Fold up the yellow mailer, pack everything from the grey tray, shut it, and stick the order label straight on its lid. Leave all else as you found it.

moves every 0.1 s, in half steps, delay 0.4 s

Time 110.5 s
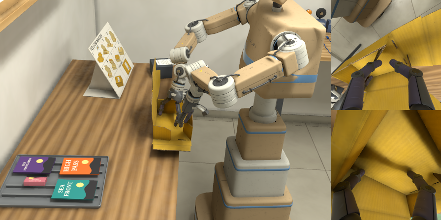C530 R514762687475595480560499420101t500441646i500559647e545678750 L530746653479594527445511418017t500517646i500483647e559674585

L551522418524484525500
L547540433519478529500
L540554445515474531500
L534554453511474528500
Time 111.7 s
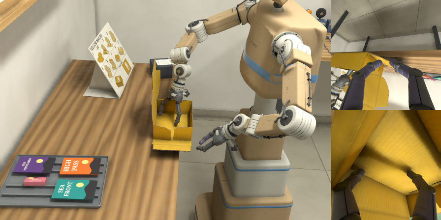C530 R514762687475595480560499420101t500441646i500558647e545678750 L547754620438568540463519409016t500517646i500484647e613680546

L500498503
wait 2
R505522506 L499518502494488508500t500504500i500496500e500532517
L497540498488474513500t500516500i500484500
Rt500511502 L498554496483464517500t500521500i500479500
Rt500510502 L498560496480462517500
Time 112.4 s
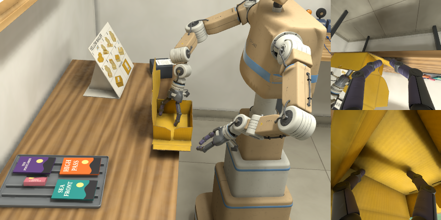C530 R514762687475595480561499421099t500443646i500558647e545678750 L547754620438568540463519409016t500517646i500484647e613681546

L491554498482466514500i500490499
L476540505484472511500
Rt500509501 L463520513
L459502519496492502500
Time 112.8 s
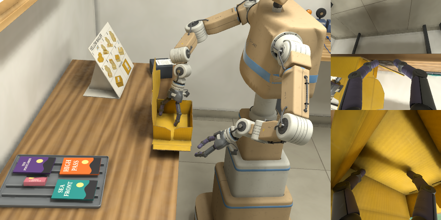C530 R514762687475595480561499421098t500443646i500558647e545678750 L546761619428564525476511404041t500530647i500472647e615692553

Rt500508501 L464476518
L475456517500500500500
L487448515501506498500
Rt500507501 L489448514505514496500
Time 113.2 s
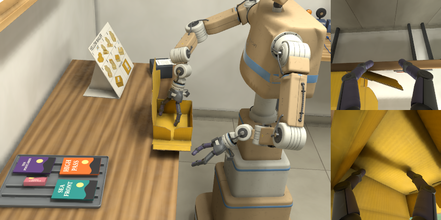C530 R514762687475595480561500421098t500443647i500558647e545678750 L539770619420560504494499400059t500538646i500463646e615708570

L487456518508524493500
L487464518510530490500
Rt500507501i500488502 L490472520511534488500
L492478521512536487500i500498501
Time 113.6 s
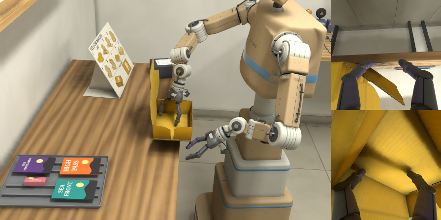C530 R514762687475595480561500421098t500443646i500558647e545678750 L535761623421561507492500400059t500538646i500462646e612706567

Rt500506501 L492482524512536484500
L493486527511534481500e453450480
L493490530511530481500
Rt500506500 L495492531510526483500i500497500
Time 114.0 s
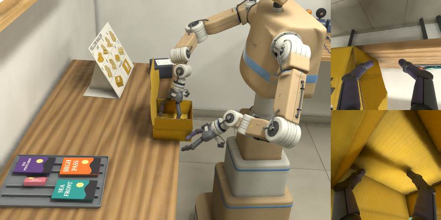C530 R514762687475595480561500421098t500443646i500558647e545678750 L532755626427564524473506404058t500538646i500463646e607696558

Ri500489502 L498494523507518488500
Rt500505500 L500496510i500496499
hold
Rt500505501 Li500493499
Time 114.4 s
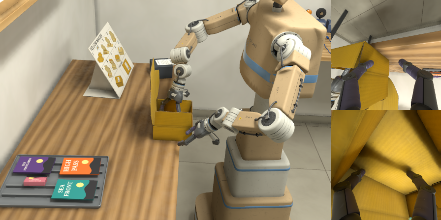C530 R514762687475595480561500421098t500443646i500557647e545677750 L531753632442568545453518413059t500538646i500463647e599687554

R506522509 L498494506501500498500i500492500
Rt500505502 L481484506501500488500i500491500
Ri500490502 L461472506502500477500i500491500
L451464509501500471500
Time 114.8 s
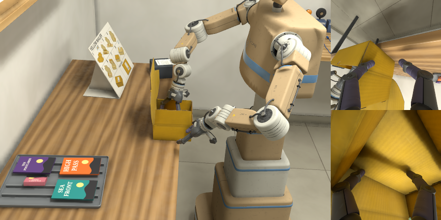C530 R514762687475595480561499421099t500442645i500557647e545678751 L530752635450570551447523418056t500538646i500466646e596685554

Rt500504501 L453458513499498472500i500493500
Rt500504501 L467454521494492481500
Ri500490502 L479452529490486490500
Rt500503501 L485452534488482496500i500494501
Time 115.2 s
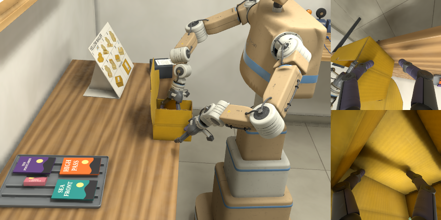C530 R514762687475595480561499421098t500442646i500557647e545678751 L527750635456573553449528419059t500538646i500463646e590683556

L485456537486482499500
L487478538485484507500
Rt500502501i500491502 L487500538484486515500i500495501
L489512534483486520500
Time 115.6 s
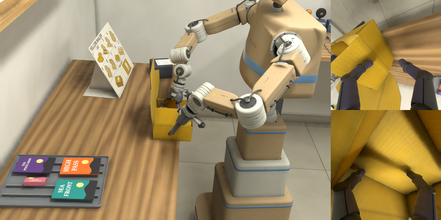C530 R514762687475595480561500421098t500442646i500558647e545678751 L519740638463581547459531414060t500538646i500462646e575677563

L489518532483486520500i500496501
L489522529484484518500
Rt500501501 L488526526484484518500i500498501
L487530520487486518500i500499500
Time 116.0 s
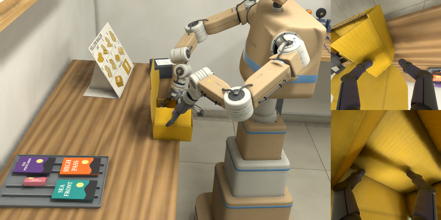C530 R514762687475595480561500421098t500442646i500557647e545678751 L516736644455582535466521408061t500538646i500460646e569677570

Ri500492502 L488536513489488514500i500501500e495518531
L491540506
L492540501498498503500i500502500
Rt500500501 L496524499i500503500
